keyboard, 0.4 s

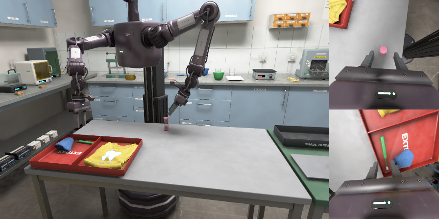R -446 403 987, -3 99 -13, -36 -13 -92, 36. L 25 390 1126, -57 82 6, 10 0 100, 57. Base. Camera 509, -1 32 95, 100 2 0

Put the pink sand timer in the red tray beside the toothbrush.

R> a22 r30 w30 i1 e7 l1 z8 L> a7 f11 x6
